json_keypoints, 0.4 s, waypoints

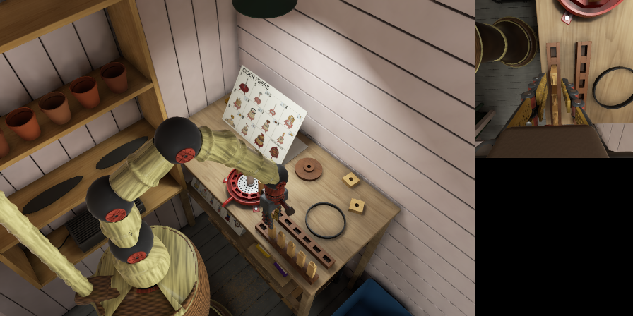R 189 -445 163, 0 1 -100, 57 -82 -1, 28. Base. Camera -497 -314 1442, 61 -2 -79, -9 -99 -5
{"arm": {"points": [189.0, -445.7, 283.0, 175.0, -425.0, 163.2, 202.5, -464.4, 162.8]}, "base": [0.0, 0.0, 0.000]}

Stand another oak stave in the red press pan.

{"arm": {"points": [187.6, -446.8, 239.6, 181.5, -437.4, 119.7, 193.0, -453.9, 119.5]}}
